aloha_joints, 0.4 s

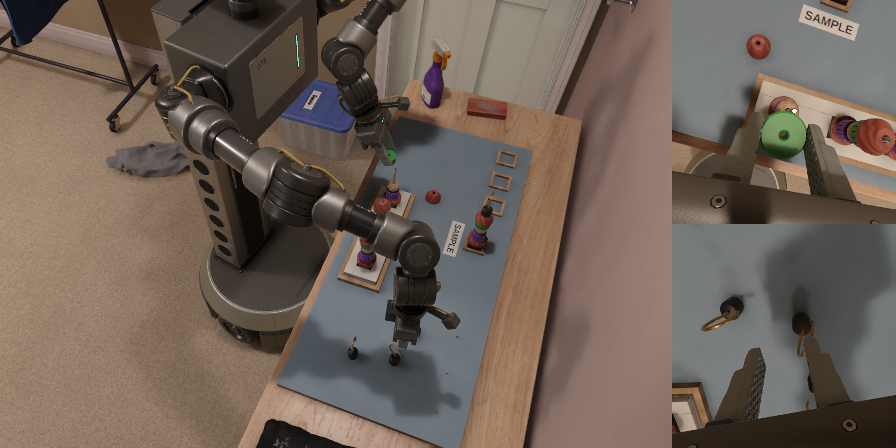R joints 102 19 -132 48 -67 34 -79, 677 -352 121, 0 1 -100, 34 -94 -1, 34. L joints 127 -10 -112 121 -68 3 52, 437 15 209, 41 11 -91, 26 -97 0, 35. Torso joints 748. Camera 825 -878 1236, -31 51 -81, 86 52 0
[2.223, -0.175, -1.950, 2.114, -1.184, 0.056, 0.908, 0.32, 1.782, 0.336, -2.308, 0.829, -1.177, 0.596, -1.379, 0.31, 0.748]

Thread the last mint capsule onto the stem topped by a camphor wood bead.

[2.221, -0.194, -1.946, 2.088, -1.185, 0.064, 0.904, 0.28, 1.754, 0.355, -2.303, 0.788, -1.187, 0.586, -1.431, 0.31, 0.749]
